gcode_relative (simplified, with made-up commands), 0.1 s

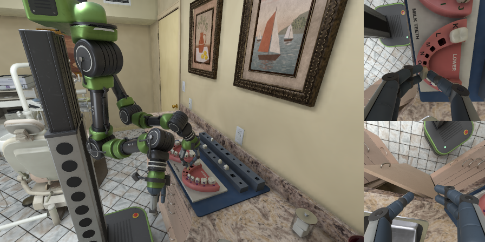R 204 -478 131, 0 1 -100, 49 87 0, 41, tips 0 -29 146, 12 28 146, -12 28 147. L 413 -277 120, -7 2 -100, 98 -19 -7, 7, tips 0 13 145, 12 -12 147, -12 -10 147. Base. Camera 108 -921 634, 35 86 -37, 93 -38 1

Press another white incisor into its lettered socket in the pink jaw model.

T2 G91 G1 X-0.4 Y0.0 Z-8.3 A0.5 B0.4 C0.6 S0.0
